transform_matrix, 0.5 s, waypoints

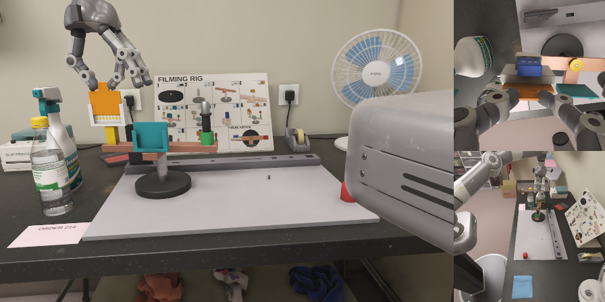R 733 322 282, -1 -3 -100, -49 -87 4, 21, tips 0 -24 175, 30 94 177, 0 20 178, -30 94 176. Camera -33 357 330, 87 -39 -30, -42 -91 -2
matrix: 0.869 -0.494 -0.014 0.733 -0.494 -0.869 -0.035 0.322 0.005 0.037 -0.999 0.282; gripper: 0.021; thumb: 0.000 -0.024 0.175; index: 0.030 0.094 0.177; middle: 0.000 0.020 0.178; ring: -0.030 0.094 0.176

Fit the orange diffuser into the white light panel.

matrix: 0.869 -0.495 -0.014 0.733 -0.495 -0.868 -0.035 0.322 0.005 0.037 -0.999 0.270; gripper: 0.006; thumb: 0.000 -0.014 0.172; middle: 0.000 0.004 0.173
